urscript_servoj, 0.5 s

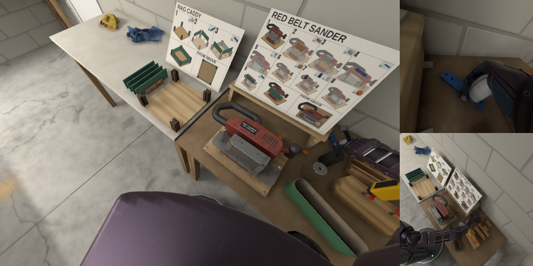R joints 69 50 -120 51 43 -21 124, 576 -472 12, 33 19 -93, 50 -87 0, 10, tips 14 23 104, 13 55 104, 6 36 55, -8 34 50, -18 33 45. Torso joints 725. Base. Head 19 61. Camera 112 18 628, 46 15 -88, 32 -95 0
servoj([1.2101, 0.8807, -2.1006, 0.8936, 0.7525, -0.3594, 2.1609])
rq_move(222)
set_thumb([0.014, 0.023, 0.104])
set_index([0.013, 0.055, 0.104])
set_middle([0.006, 0.036, 0.055])
set_ring([-0.008, 0.034, 0.050])
set_little([-0.018, 0.033, 0.045])
set_torso([0.725])
set_base([0.000, 0.000, 0.0000])
set_head([0.3237, 1.0693])

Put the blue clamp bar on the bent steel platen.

servoj([1.2609, 0.9291, -2.0945, 0.9833, 0.7414, -0.4105, 2.1449])
rq_move(255)
set_thumb([0.018, 0.058, 0.086])
set_index([0.019, 0.022, 0.087])
set_middle([0.006, 0.037, 0.053])
set_ring([-0.008, 0.035, 0.047])
set_little([-0.018, 0.034, 0.043])
